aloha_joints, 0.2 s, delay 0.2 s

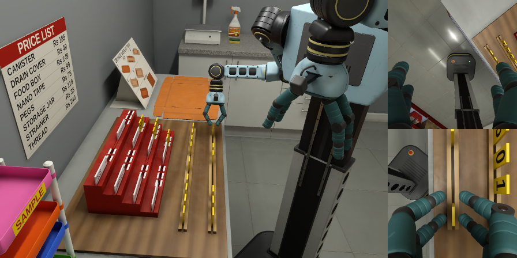R joints -48 -9 63 115 61 -89 -12, 76 -431 94, 30 25 -92, 64 -77 0, 17, tips 19 -17 131, 19 17 131, -19 16 131, -19 -16 131. L joints 118 24 -104 70 -66 97 -46, 539 134 491, 0 0 -100, 0 -100 0, 112, tips 19 66 131, 19 -66 131, -19 -66 131, -19 66 131. Torso joints 906. Base. Camera 1027 304 774, -64 -57 -51, -68 73 4
[2.062, 0.423, -1.812, 1.214, -1.143, 1.701, -0.806, 1.00, 0.019, 0.066, 0.131, 0.019, -0.066, 0.131, -0.019, -0.066, 0.131, -0.019, 0.066, 0.131, -0.832, -0.162, 1.105, 2.014, 1.060, -1.548, -0.208, 0.15, 0.019, -0.017, 0.131, 0.019, 0.017, 0.131, -0.019, 0.016, 0.131, -0.019, -0.016, 0.131, 0.906, 0.000, 0.000, 0.000]

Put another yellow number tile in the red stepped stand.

[2.062, 0.422, -1.812, 1.213, -1.143, 1.701, -0.807, 1.00, 0.019, 0.066, 0.131, 0.019, -0.066, 0.131, -0.019, -0.066, 0.131, -0.019, 0.066, 0.131, -0.817, -0.155, 1.088, 1.973, 1.041, -1.522, -0.225, 0.06, 0.019, -0.011, 0.131, 0.019, 0.012, 0.131, -0.019, 0.011, 0.131, -0.019, -0.011, 0.131, 0.906, 0.000, 0.000, 0.000]
